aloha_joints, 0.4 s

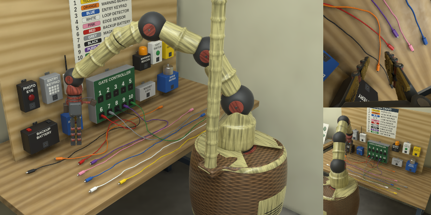R joints -39 33 25 72 8 49 -34, 548 456 856, -4 10 -99, -92 37 8, 44. Torso joints 163. Base. Camera -887 1087 1733, 71 -55 -43, -61 -79 0
[-0.680, 0.568, 0.434, 1.264, 0.140, 0.847, -0.596, 0.34, 0.163, 0.000, 0.000, 0.000]

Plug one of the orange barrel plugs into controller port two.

[-0.705, 0.661, 0.382, 1.147, 0.168, 0.885, -0.432, 0.34, 0.163, 0.000, 0.000, 0.000]
